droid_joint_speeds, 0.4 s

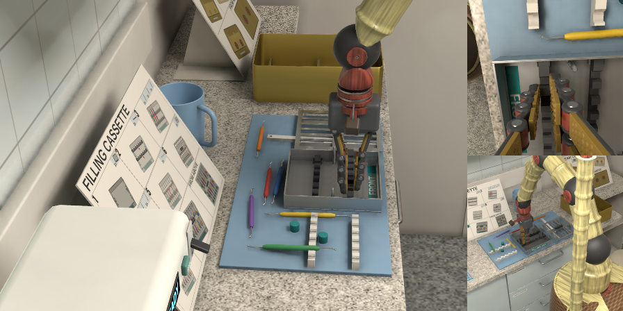R joints 16 30 33 88 -1 29 90, 578 -160 55, 0 -1 -100, 97 -26 0, 11. Torso joints 387. Camera 934 1060 884, -9 -85 -52, -99 13 -4

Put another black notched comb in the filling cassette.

[0.00, 0.03, 0.01, -0.01, 0.00, -0.03, 0.00, 0.95, 0.000]
